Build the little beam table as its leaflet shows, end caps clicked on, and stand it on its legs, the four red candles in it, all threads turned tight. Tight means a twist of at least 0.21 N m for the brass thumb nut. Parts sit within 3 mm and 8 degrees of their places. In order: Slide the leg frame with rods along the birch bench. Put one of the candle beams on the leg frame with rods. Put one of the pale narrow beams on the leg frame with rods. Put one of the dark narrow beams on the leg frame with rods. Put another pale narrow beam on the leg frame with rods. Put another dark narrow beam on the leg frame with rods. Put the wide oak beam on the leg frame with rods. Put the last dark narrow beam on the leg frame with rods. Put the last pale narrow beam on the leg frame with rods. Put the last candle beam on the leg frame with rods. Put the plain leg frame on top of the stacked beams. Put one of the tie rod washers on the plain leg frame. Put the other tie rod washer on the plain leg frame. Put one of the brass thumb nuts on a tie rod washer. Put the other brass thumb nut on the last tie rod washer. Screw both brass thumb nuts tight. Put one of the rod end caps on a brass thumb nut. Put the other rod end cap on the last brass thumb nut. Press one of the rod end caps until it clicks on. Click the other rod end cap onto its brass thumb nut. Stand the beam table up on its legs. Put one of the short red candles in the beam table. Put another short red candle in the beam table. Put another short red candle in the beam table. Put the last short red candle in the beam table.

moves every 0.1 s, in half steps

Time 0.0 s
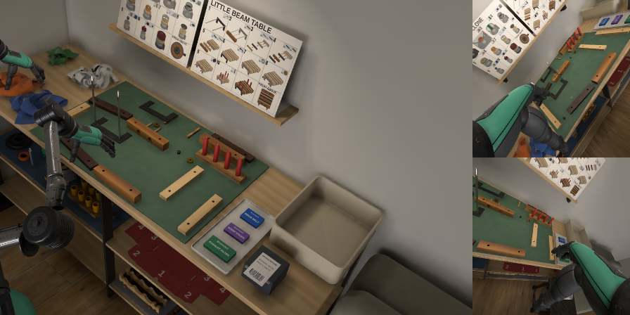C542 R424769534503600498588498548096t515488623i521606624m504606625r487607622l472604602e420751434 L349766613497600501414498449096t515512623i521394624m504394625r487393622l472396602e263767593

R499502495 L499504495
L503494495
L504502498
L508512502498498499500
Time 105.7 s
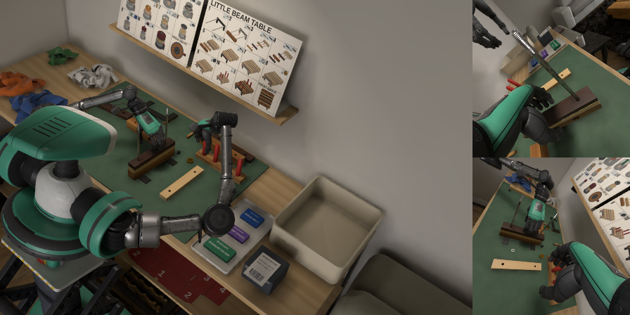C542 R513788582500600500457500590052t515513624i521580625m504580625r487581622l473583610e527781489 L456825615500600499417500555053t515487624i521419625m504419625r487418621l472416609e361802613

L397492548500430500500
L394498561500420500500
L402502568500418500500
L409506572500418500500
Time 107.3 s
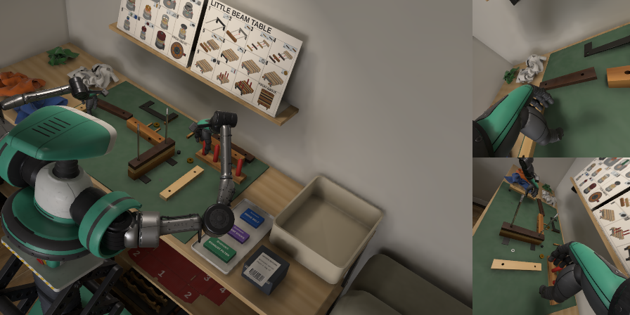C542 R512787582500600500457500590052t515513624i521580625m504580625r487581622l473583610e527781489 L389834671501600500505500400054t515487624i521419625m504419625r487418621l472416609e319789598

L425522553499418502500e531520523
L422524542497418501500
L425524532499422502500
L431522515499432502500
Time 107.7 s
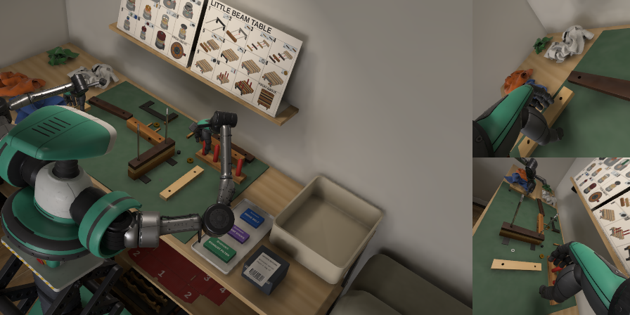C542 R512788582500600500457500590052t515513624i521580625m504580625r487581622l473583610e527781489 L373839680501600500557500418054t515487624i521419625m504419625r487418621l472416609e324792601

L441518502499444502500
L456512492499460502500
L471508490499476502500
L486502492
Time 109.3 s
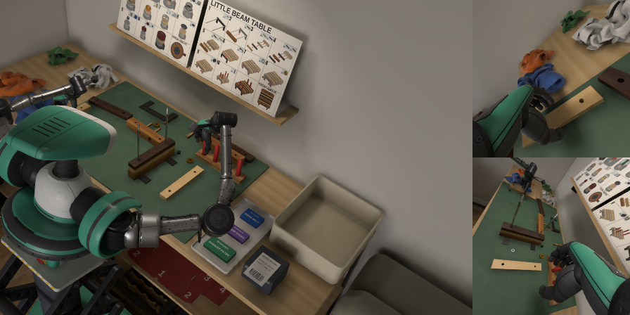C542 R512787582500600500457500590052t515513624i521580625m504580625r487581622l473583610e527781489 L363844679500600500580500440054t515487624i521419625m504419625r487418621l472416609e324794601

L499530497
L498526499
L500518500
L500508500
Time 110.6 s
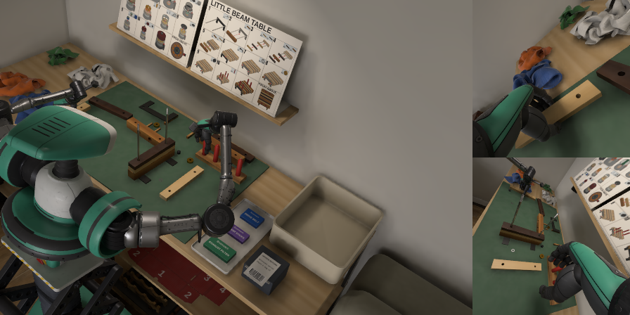C542 R512787582500600500457500590052t515513624i521580625m504580625r487581622l473583610e527781489 L363849679500600500580500440033t516475624i521428625m504428625r488428621l472429609e324795601

Lt503464485i500521493r500506499
L498496499t503463485i500524493m501513497l500503500
L498488499t502466486
L500474500t501468488i499522494m500511497
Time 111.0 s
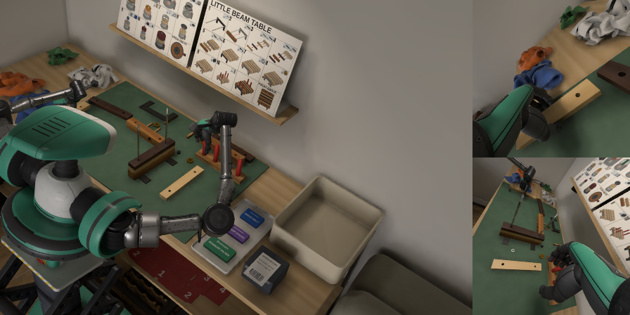C542 R512787582500600500457500590052t515513624i521580625m504580625r487581622l473583610e527781489 L363848679500600500580500440032t517475624i522428625m504429625r487429622l472432609e324795601

L500460500t501471490i499518495m500510497
L501456498t500475492i499516496m500508497
L501464498t499478494i500514497m500507498
L500478500t499480494i500513497m500506498r500504499
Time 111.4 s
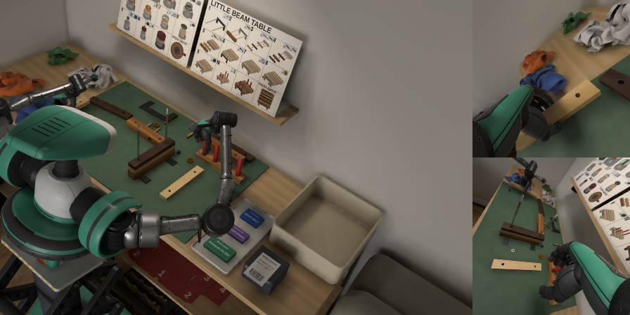C542 R512787582500600500457500590052t515513624i521580625m504580625r487581622l473583610e527781489 L363841679500600500580500440033t517476624i521429625m504429625r487430622l472432609e324793601

Lt499481495
Lt499482495i500512497
Lt499480494
L499498497t499478494i499513497
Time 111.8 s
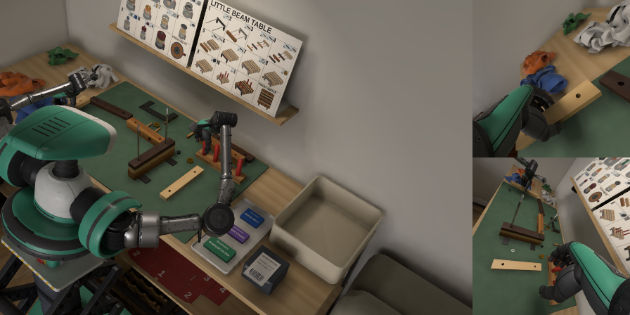C542 R512787582500600500457500590052t515513624i521580625m504580625r487581622l473583610e527781489 L363840679500600500580500440033t516477624i521429625m504429625r487430622l472432609e324793601

Lt499476493i499514497r501504499
Lt500473492i499515496m501507498
L503496499
L508486498500506500500i500515496
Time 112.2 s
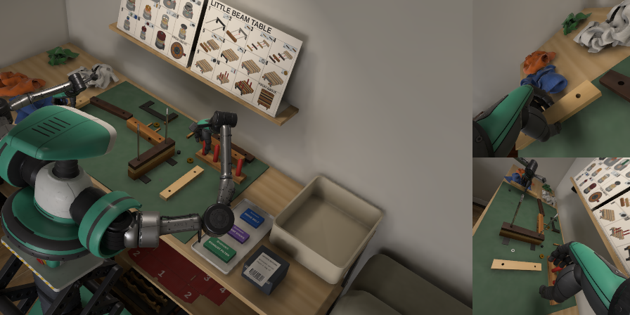C542 R512787582500600500457500590052t515513624i521580625m504580625r487581622l473583610e527781489 L363840679500600500580500440033t516477624i520429625m504429625r488430622l472432609e324793601

L518470497500512500500t500474492
L535444488500524500500
L553422480500538500500
L568406471500552500500t499475492i500514496
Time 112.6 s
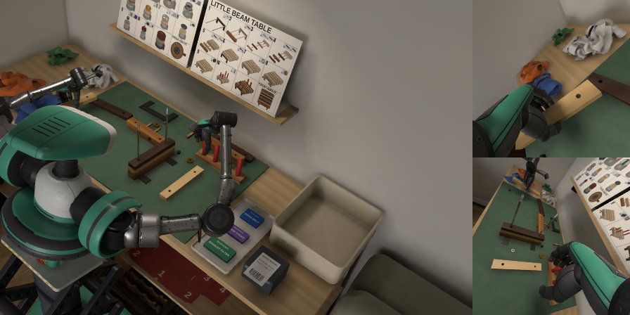C542 R512787582500600500457500590052t515513624i521580625m504580625r487581622l473583610e527781489 L371828676500600500566500425033t516477624i521429625m504429625r488430622l472432609e323792601

L578404462500560500500
L582408456500566500500
L585412450500570500500e501482503
L586418444500574500500
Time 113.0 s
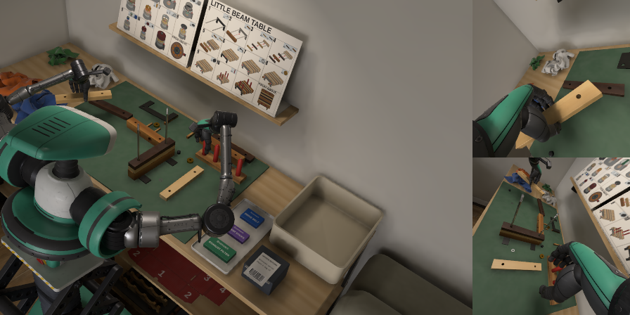C542 R512788582500600500457500590052t515513624i521580625m504580625r487581622l473583610e527781489 L388810667500600501526501403033t515477624i521430625m504429625r488430622l472432609e323788602

L588422441500576500500
L590428437498580499500
L592432436498582499500t500474492m500507498
L591436433498584499500
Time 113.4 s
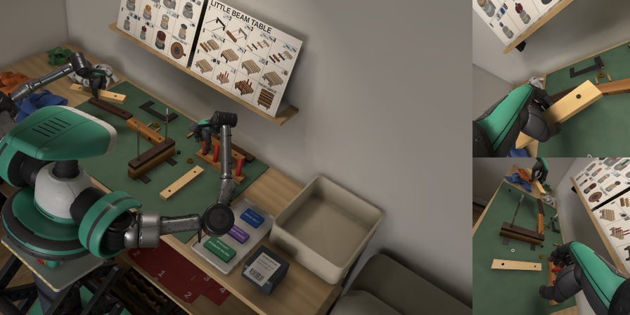C542 R512787582500600500457500590052t515513624i521580625m504580625r487581622l473583610e527781489 L406796655500600500472500404033t515477624i521430625m504429625r488430622l472432609e327787604

L592440431500584500500
L592444431498584499500e553498529
L592450431498586499500e563496530
L592454431498586499500e572496531
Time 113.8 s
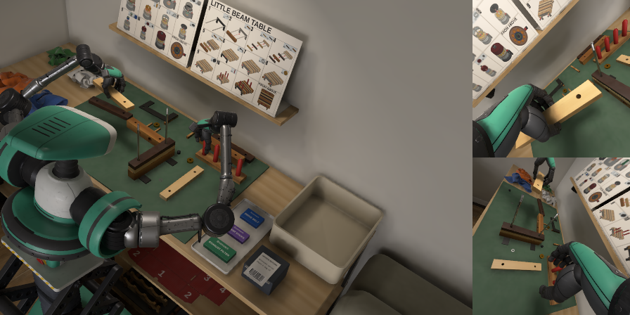C542 R512787582500600500457500590052t515513624i521580625m504580625r487581622l473583610e527781489 L424785641499600500423500436033t515477624i521430625m504429625r488430622l472432609e337787610

L593460429498586499500e578498530
L591464428498584499500e589498527
L590468430500584500500e596496522
L590474430500584500500
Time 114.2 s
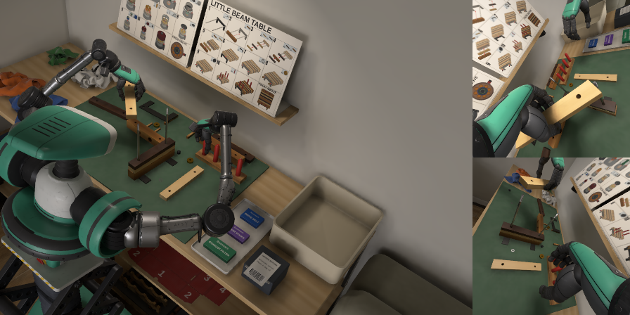C542 R512787582500600500457500590052t515513624i521580625m504580625r487581622l473583610e527781489 L442778627499600500401499489033t515477624i521430625m504429625r488430622l472432609e354786615

L590482430500584500500
L591490433498584499500
L586498437498580499500
L576506445500570500500
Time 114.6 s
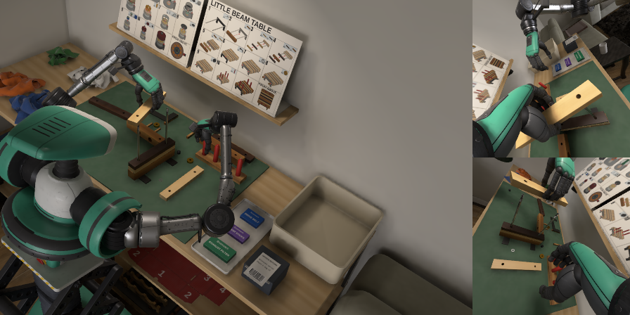C542 R512788582500600500457500590052t515513624i521580625m504580625r487581622l473583610e527781489 L459777614500600499410500544033t515477624i521430625m504429625r488430622l472432609e376784615

L563514456501558498500
L545516471501540498500
L528514484498524499500
L511506493500512500500t501475493
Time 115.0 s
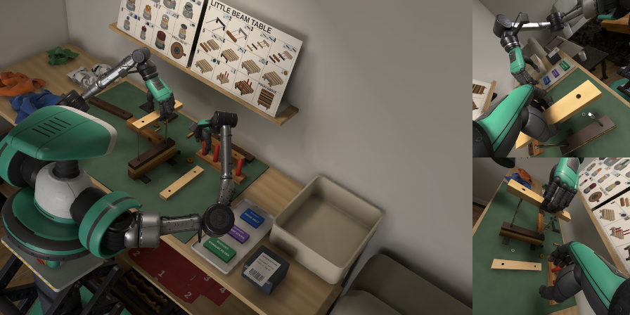C542 R512787582500600500457500590052t515513624i521580625m504580625r487581622l473583610e527781489 L468780608500600499424500565033t515477624i521430625m504429625r488430622l472432609e389784613

hold
hold
L494498506
L488498512500498500500
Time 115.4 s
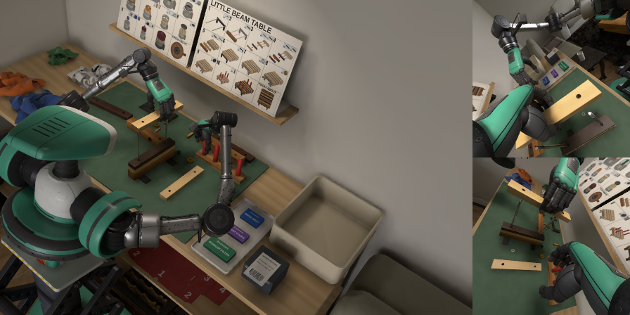C542 R512787582500600500457500590052t515513624i521580625m504580625r487581622l473583610e527781489 L467780609500600500425500566033t516477624i521430625m504429625r488430622l472432609e389784613

L483500518500496500500
L481502521
L481502521
L484504516500498500500
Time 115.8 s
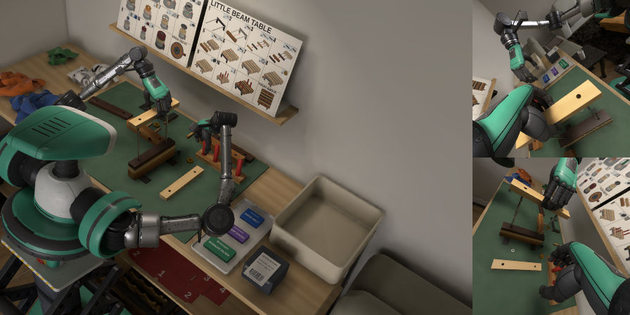C542 R512787582500600500457500590052t515513624i521580625m504580625r487581622l473583610e527781489 L464781613500600500424500565033t516477624i521430625m504429625r488430622l472432609e386784613

L489506510
L493508508
L496510502
L498514499
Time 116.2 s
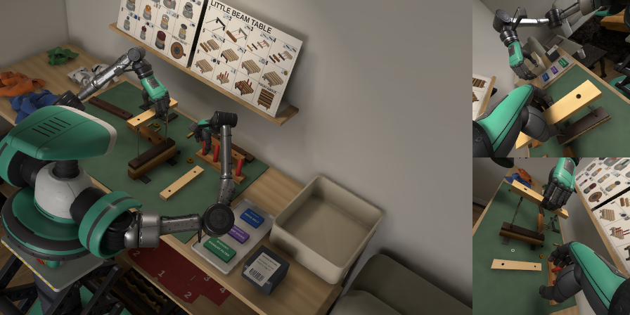C542 R512787582500600500457500590052t515513624i521580625m504580625r487581622l473583610e527781489 L463783614500600500423500564033t516477624i521430625m504429625r488430622l472432609e385786614

L501516498i500513497m500506498r500504499
L500514500
L500508500
hold
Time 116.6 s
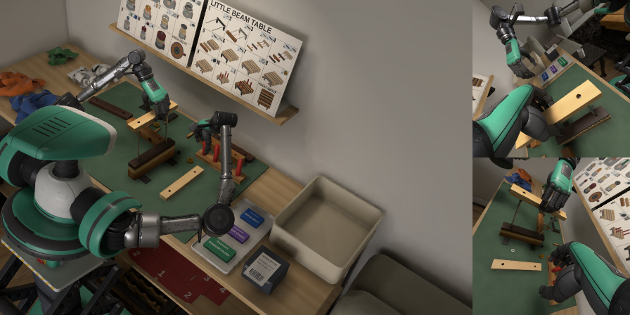C542 R512787582500600500457500590052t515513624i521580625m504580625r487581622l473583610e527781489 L463786614500600500423500564033t516477624i522429625m504429625r488430622l472432609e384788614

L498500499
hold
Lt501476493
L500500500
L500506500
L500516500e489506503
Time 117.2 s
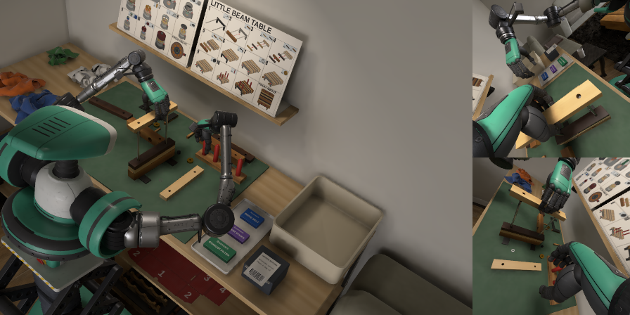C542 R512787582500600500457500590052t515513624i521580625m504580625r487581622l473583610e527781489 L463787614500600500423500564033t516477624i522429625m504429625r488430622l472432609e384788614

L498526499
L498528499
L501522498
L500512500
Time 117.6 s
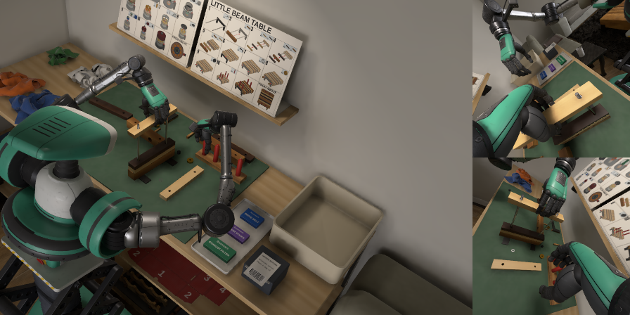C542 R512787582500600500457500590052t515513624i521580625m504580625r487581622l473583610e527781489 L463791614500600500424500564033t516477624i522430625m504429625r488430621l472432609e381791614

L500506500
hold
hold
hold
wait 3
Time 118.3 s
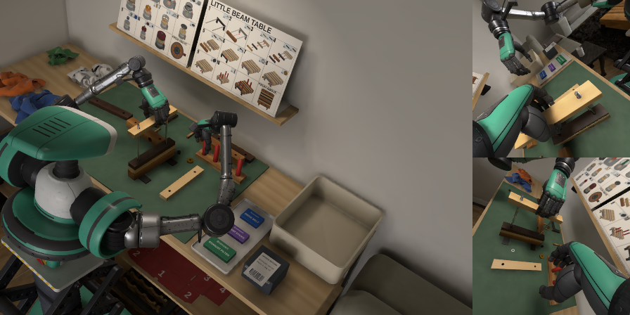C542 R512787582500600500457500590052t515513624i521580625m504580625r487581622l473583610e527781489 L463792614500600500423500564033t516477624i522429625m504429625r488430621l472432609e381791614

L501496498
hold
hold
hold
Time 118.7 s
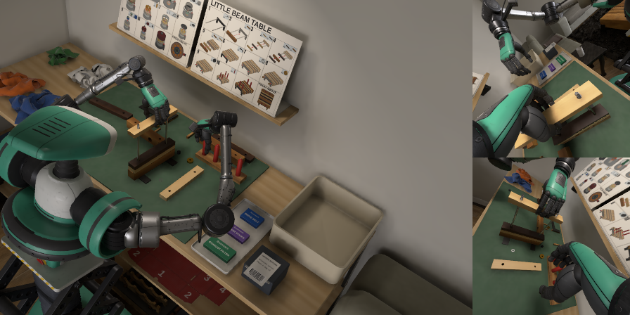C542 R512787582500600500457500590052t515513624i521580625m504580625r487581622l473583610e527781489 L463792614500600500424500564033t516477624i522430625m504429625r488430621l472432609e381791614

L498506499
L498514499
L500528500
L500538500
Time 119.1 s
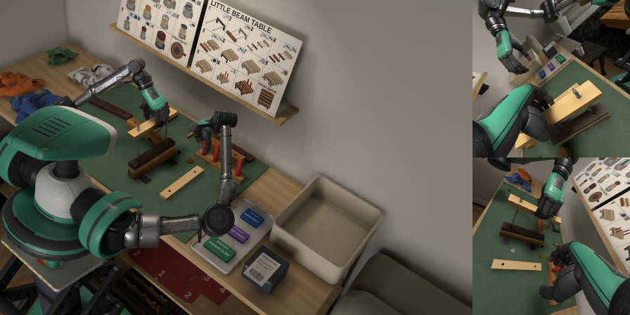C542 R512787582500600500457500590052t515513624i521580625m504580625r487581622l473583610e527781489 L463796614500600500423500564033t516477624i522430625m504429625r488430622l472432609e380793614

L500548500
L500550500
L500550500
L498550499
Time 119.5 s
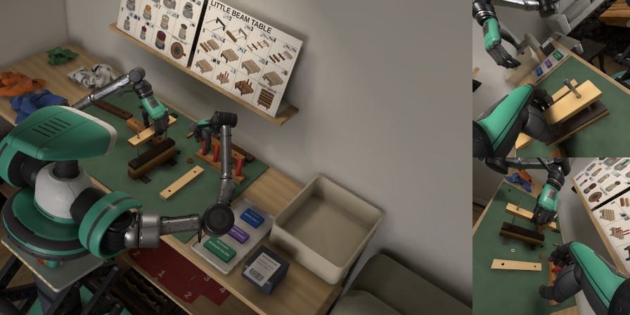C542 R512787582500600500457500590052t515513624i521580625m504580625r487581622l473583610e527781489 L463806614500600500423500564033t516477624i522430625m504429625r488430621l472432609e378798614

L501550498
L501552498
L500552500
L500550500
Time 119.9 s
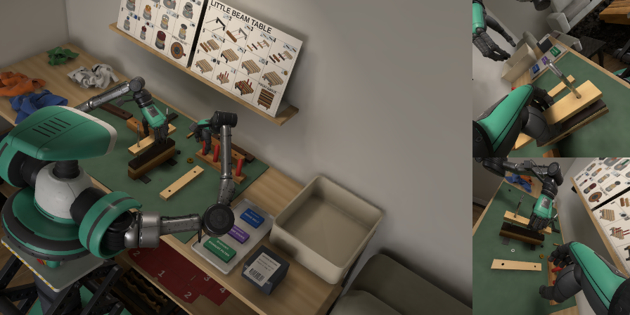C542 R512787582500600500457500590052t515513624i521580625m504580625r487581622l473583610e527781489 L463816614500600500424500564033t516477624i522430625m504429625r488430622l472432609e375804613

L500550500
L500548500e482516494
L500544500
L500534500501500498500
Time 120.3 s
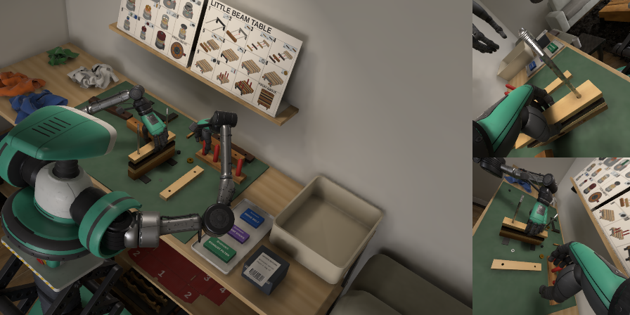C542 R512787582500600500457500590052t515513624i521580625m504580625r487581622l473583610e527781489 L463826614500600500424500564033t516477624i522430625m504429625r488430622l472432609e372807612

L500528500
L500518500t500481495i499510498m500505499
Lt500494499i500503500m500502500r500501500
Lt500501500i500499500m500499500r500499500l500499500
Lt500501500i500499500m500499500r500498500l500498500
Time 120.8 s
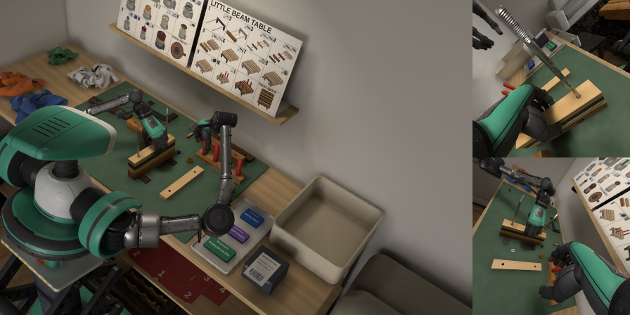C542 R512787582500600500457500590052t515513624i521580625m504580625r487581622l473583610e527781489 L463829614500600500424500564035t516478625i522429626m504429625r488429622l472432609e371809611

Lt500501500i500498500m500498500r500498500l500497500
Lt500502500i500498500m500497500r500497500l500497500
Lt500506500i500494500m500494500r500494500l500493500
Lt499509500i500493500m500492500r500492500l501490500
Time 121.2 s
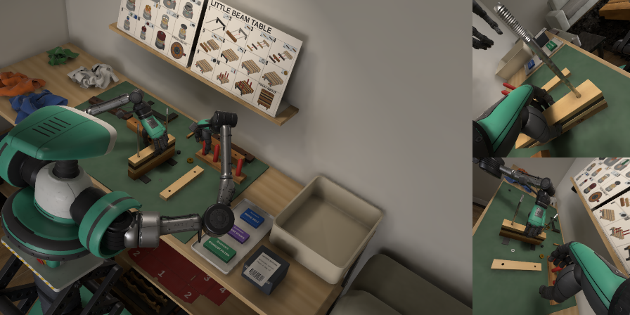C542 R512787582500600500457500590052t515513624i521580625m504580625r487581622l473583610e527781489 L463829614500600500423500564041t516481625i522426626m504425625r488425622l472428609e371809611

Lt499506500m500495500l501491500
Li499497500l500493500
hold
hold
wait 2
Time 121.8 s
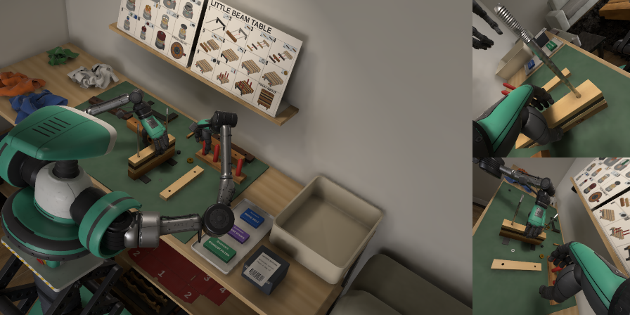C542 R512787582500600500457500590052t515513624i521580625m504580625r487581622l473583610e527781489 L463829614500600500423500564052t515487625i521420626m504420625r487419622l472417609e371809611

L500486500
L498470499
L497460501
L490460506i500499500m500499500r500499500l500499500
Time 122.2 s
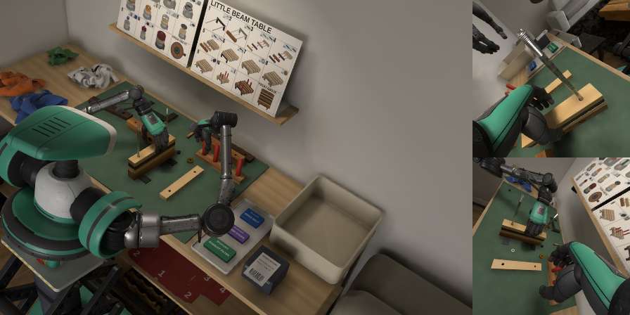C542 R512787582500600500457500590052t515513624i521580625m504580625r487581622l473583610e527781489 L462824614500600500424500564052t515487625i521420626m504420625r487419622l472417609e372807612

L469468521500494500500
L448478541500488500500
L430488568500472500500m500499500
L425492588500456500500
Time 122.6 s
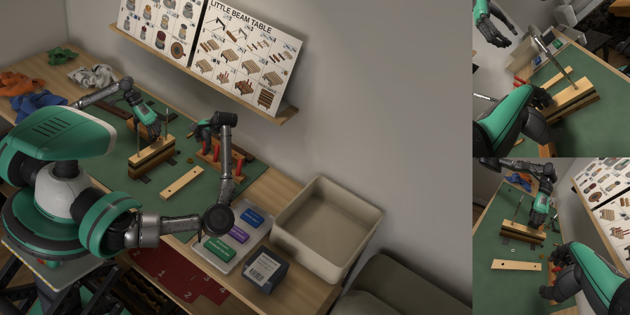C542 R512787582500600500457500590052t515513624i521580625m504580625r487581622l473583610e527781489 L452819624501600500416500554053t515487625i521419626m504419625r487419622l472416609e365805613

L426500602499442502500
L432506606500438500500e430486493
L439512610500436500500e440486492
L441516612500436500500e450488491
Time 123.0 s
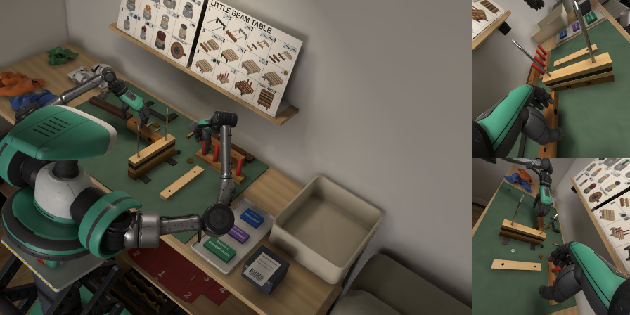C542 R512787582500600500457500590052t515513624i521580625m504580625r487581622l473583610e527781489 L439821646500600500401500514054t515487625i521419626m504419625r487419622l472416609e351803611

L443520613500434500500e463492492
L444522614500434500500e471492494
L445526612502432501500
L445530612502432501500
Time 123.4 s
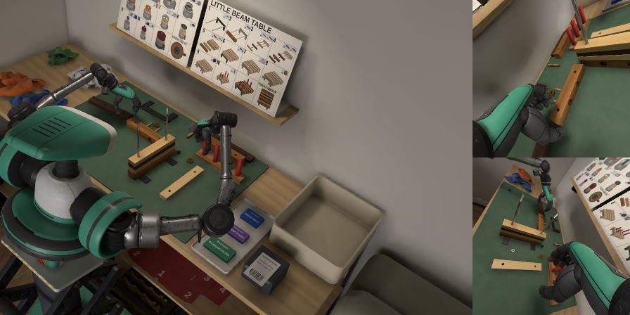C542 R512788582500600500457500590052t515513624i521580625m504580625r487581622l473583610e527781489 L428826668500600500405500468054t515487625i521419626m504419625r487418622l472416609e345802610

L444532611503432499500
L443538608501432498500
L443542601502432501500
L442546594502436501500
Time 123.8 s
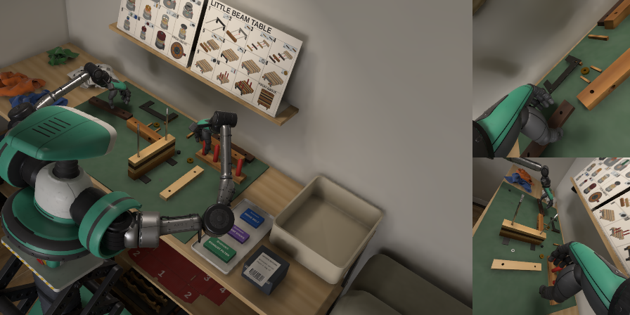C542 R512787582500600500457500590052t515513624i521580625m504580625r487581622l473583610e527781489 L416833689500600500430500429054t515487625i521419626m504419625r487418622l472416609e345802610

L445544574502446501500
L450540554502456501500
L465530532502470501500
L475522518502482501500
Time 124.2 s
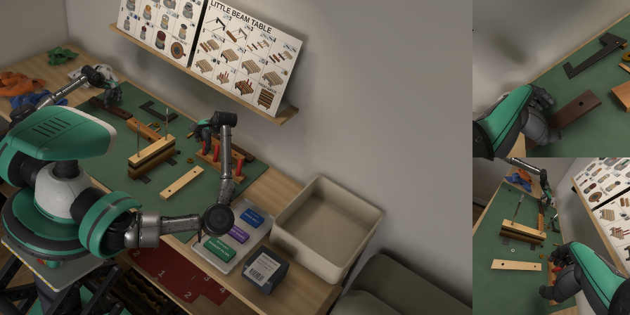C542 R512787582500600500457500590052t515513624i521580625m504580625r487581622l473583610e527781489 L407840700500600500451500413054t515487625i521419626m504419625r487418622l472416609e346803610

hold
hold
L500500500500500500500
L500500500
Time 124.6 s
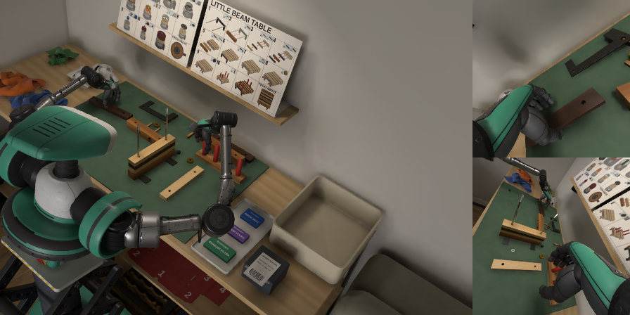C542 R512787582500600500457500590052t515513624i521580625m504580625r487581622l473583610e527781489 L406842700500600500453500412054t515487625i521419626m504419625r487418622l472416609e346804610

hold
L501504498
L498514496
L495524497
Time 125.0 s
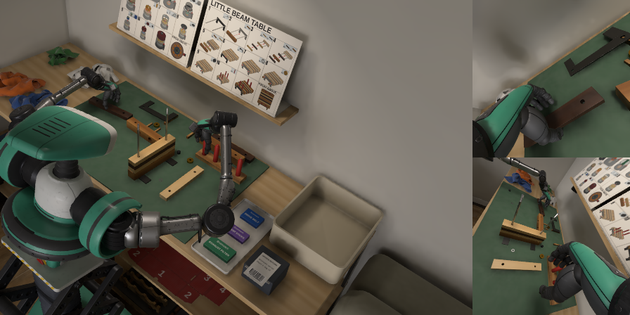C542 R512787582500600500457500590052t515513624i521580625m504580625r487581622l473583610e527781489 L405843700500600500453500412054t515487625i521419626m504419625r487418622l472416609e345804610

L497530498
L500530500
L500524500
L500514500
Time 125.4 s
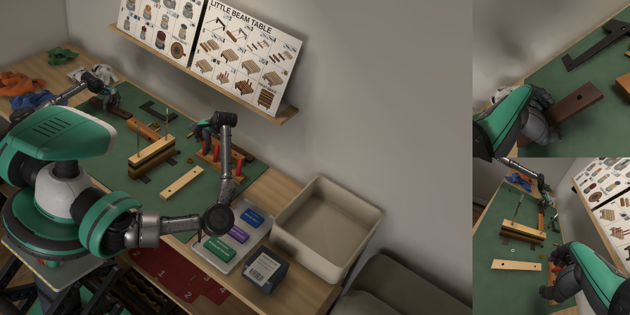C542 R512787582500600500457500590052t515513624i521580625m504580625r487581622l473583610e527781489 L405849700500600500453500412054t515487625i521419626m504419625r487418622l472416609e345806609

hold
hold
Lt500497500i500503500m500503500r500503500l500502500
Lt500492500i500508500m500508500r500508500l500508500
Lt500488500i500512500m500512500r500512500l500512500
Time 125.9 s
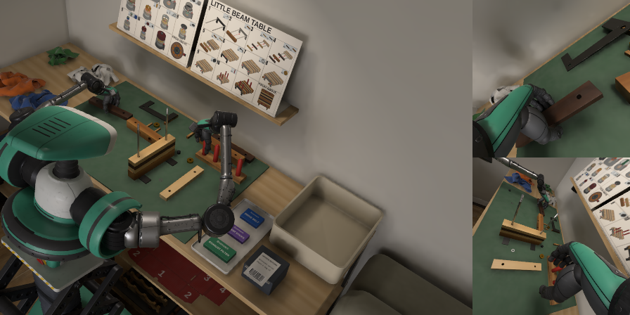C542 R512787582500600500457500590052t515513624i521580625m504580625r487581622l473583610e527781489 L405849700500600500453500412044t515483625i521424626m504424625r487423622l472421609e345806609

Lt500492500i500508500m500508500r500508500l500507500
Lt501490498i500506499m500502499r500506500l501506500
Lt502475493i500512497m500504498r500503499
Lt504462485i499520494m500509497r500505499l500503500
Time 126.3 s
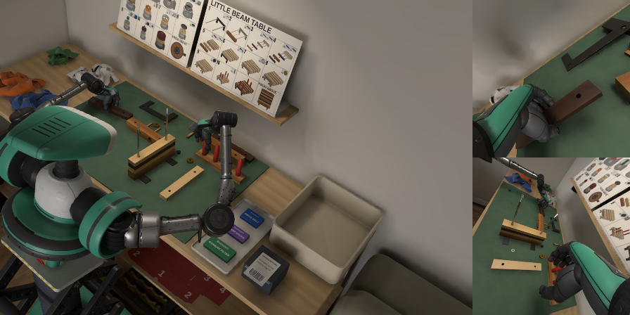C542 R512787582500600500457500590052t515513624i521580625m504580625r487581622l473583610e527781489 L405849700500600500453500412033t516476624i521429625m504428625r487429622l473429609e345806609

Lt503462484i499521493m500510497r501506498
Lt503462485i499524493m500512497l500503500
L500490500t502464486i500523493
L500480500t502467487i500522493m501511497r500505499
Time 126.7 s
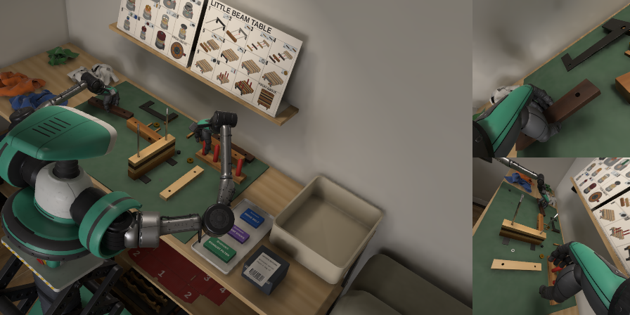C542 R512787582500600500457500590052t515513624i521580625m504580625r487581622l473583610e527781489 L405848700500600500453500412032t516476624i520429625m503429625r488430621l473432609e345806609

L500466500t501470489i500519495m501509498r500504499
L499458497t500474491i500516496m501508498r500503499
L499460497t500477493i500515496m500507498e497482505
L498470499t499479494i500514497m500506498
